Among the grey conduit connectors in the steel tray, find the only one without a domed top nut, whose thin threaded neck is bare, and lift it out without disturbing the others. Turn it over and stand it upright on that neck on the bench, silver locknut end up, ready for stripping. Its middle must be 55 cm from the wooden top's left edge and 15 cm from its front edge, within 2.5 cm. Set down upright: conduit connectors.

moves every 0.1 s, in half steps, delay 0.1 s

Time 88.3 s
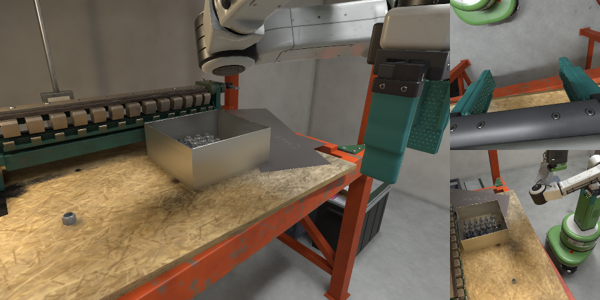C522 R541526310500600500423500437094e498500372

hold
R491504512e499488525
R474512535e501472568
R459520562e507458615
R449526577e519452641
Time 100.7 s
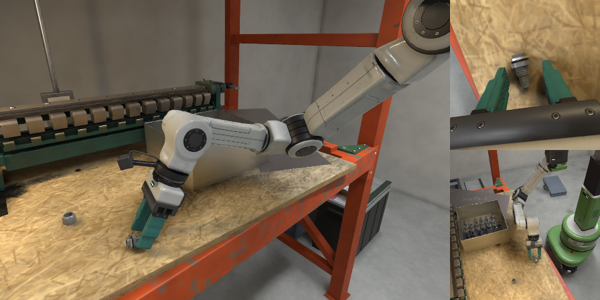C522 R455593362457587478455500589050e548558421

R497502497527496450500
R497502497526496452500
R497502497526496452500
R497502497526496452500
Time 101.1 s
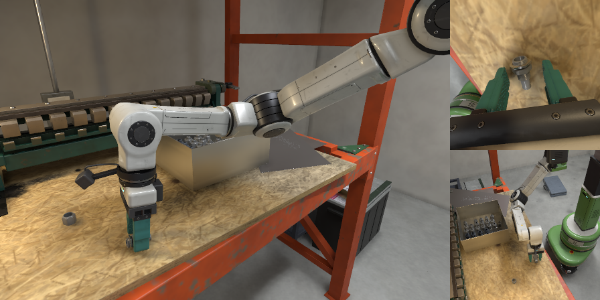C522 R454593361496600498452500588050e525542414

R498500495525496454500
R497502497525496456500
R499502497521498465500
R498500499516498474500
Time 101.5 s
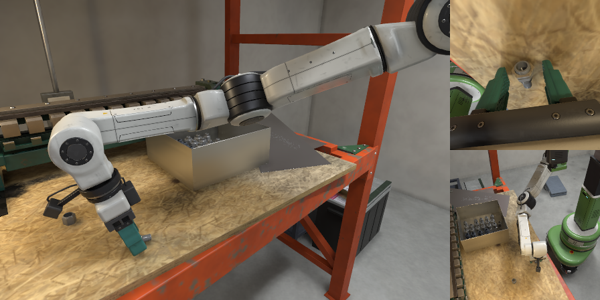C522 R453594360528594516449501586050e509529395

R499500502509500486500
hold
hold
hold
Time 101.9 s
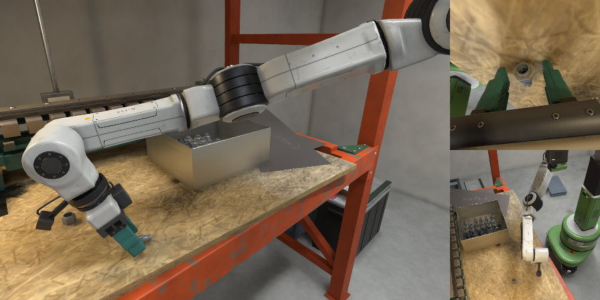C522 R453594360536591521449500586050e505523383

R500500500500500500460
R500500500500500500460
R500498500500500500460
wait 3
R500500500500500500460
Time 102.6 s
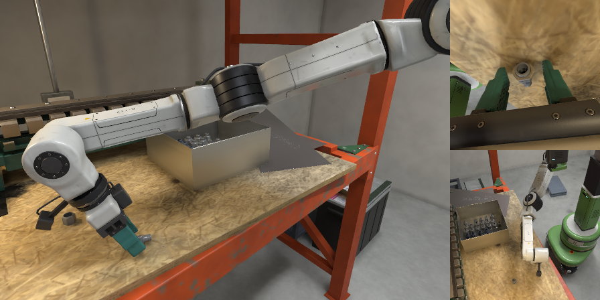C522 R453594360536591522449500586047e505523383

R500500500500500500462
hold
hold
R502498501499500502500
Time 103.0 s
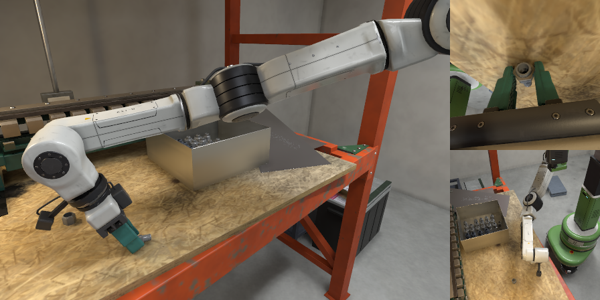C522 R453594360536591522449500586029e505523383

R501490504494502511500
R500478511487506523500
R500468519481512536500
R502464524478514543500
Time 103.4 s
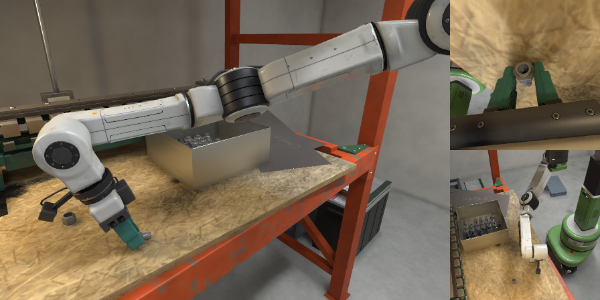C522 R453592361529594517451499587029e507526393

R503466527477514547500e569538614
R504474525477514547500
R503484527478514549500
R502492529482514551500
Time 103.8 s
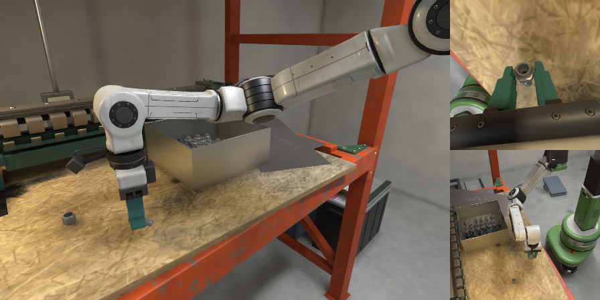C522 R453585367497600499460500592029e521534417

R502498529482514551500
R502502529483514553500
R504504531485514554500
R504506531487514553500
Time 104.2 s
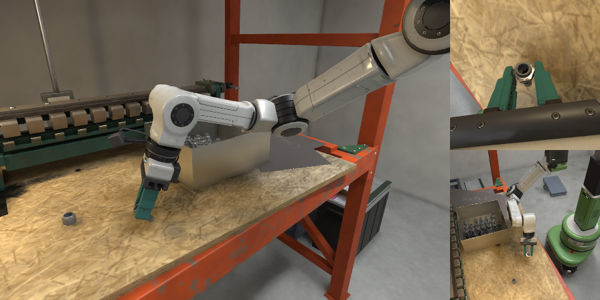C522 R454585373460591488470500595029e543548429

R502506530487514553500
R502506530489514554500
R503504527492512546500e610570444
R503506520495510538500
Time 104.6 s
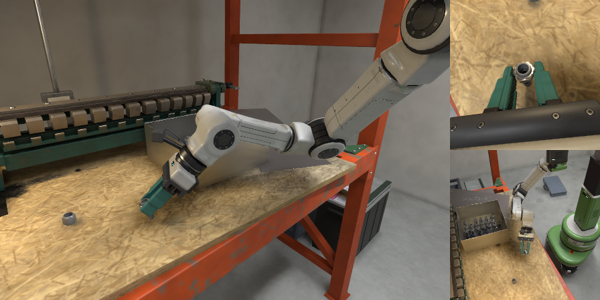C522 R454586380427567486480500598029e569564427

R500510511496506524500
R500516506498504510500
R499514502
hold
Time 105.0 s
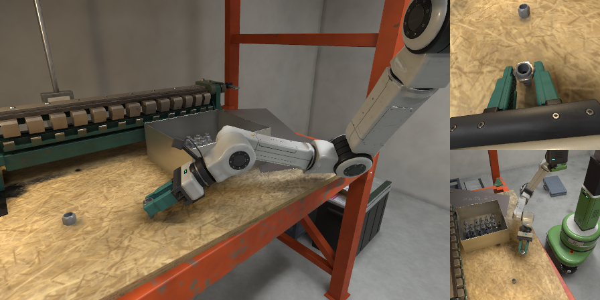C522 R454587383415552487485500599029e581571419

hold
R502504501501500498521
hold
hold
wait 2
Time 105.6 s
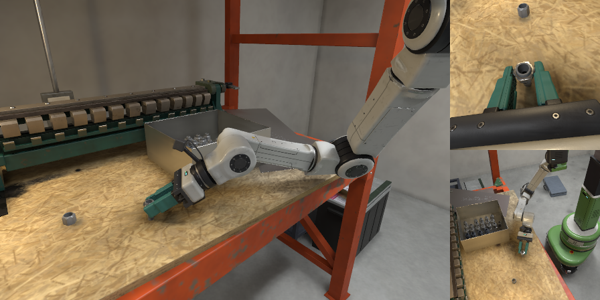C522 R454588383415551488486500599029e582571419

hold
hold
hold
R504494499
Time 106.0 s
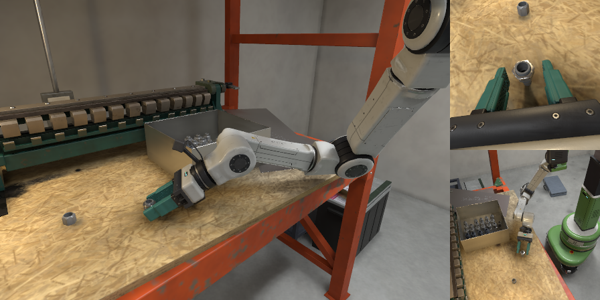C522 R454589383415551488486500599050e582571419

R518482502
R530468505
R535454504
R535444504
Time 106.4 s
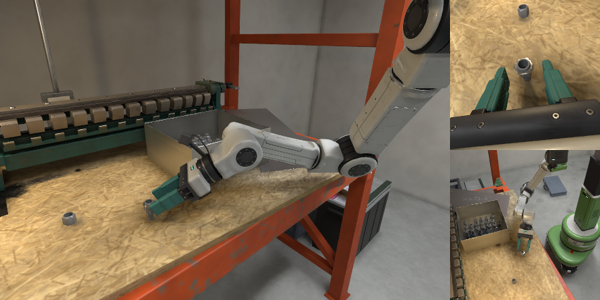C522 R459584383415551488486499599050e584571420

R533434503
R526434503
R519448500
R511466500
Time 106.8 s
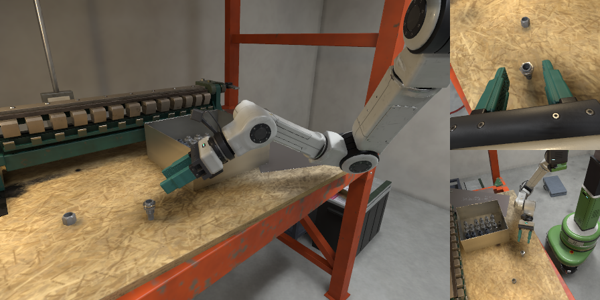C522 R465571384415551488486499599050e587570422

R504484501
hold
hold
hold
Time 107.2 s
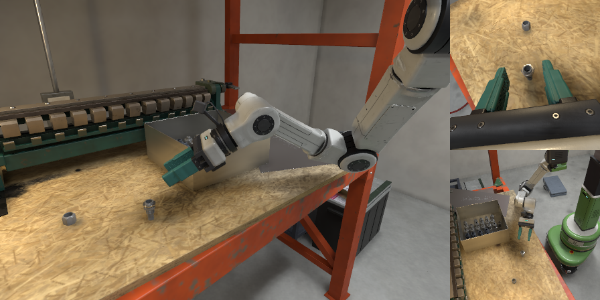C522 R466568384415552488486500599050e586569423

hold
hold
hold
hold
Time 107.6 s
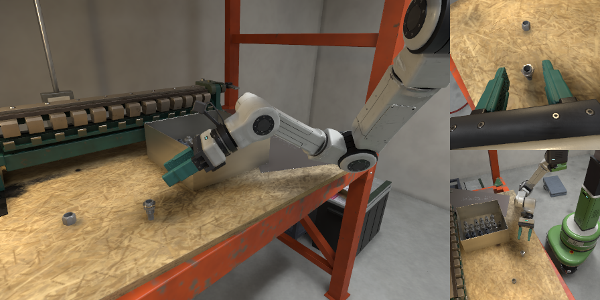C522 R466568384415552488486500599050e586569423

hold
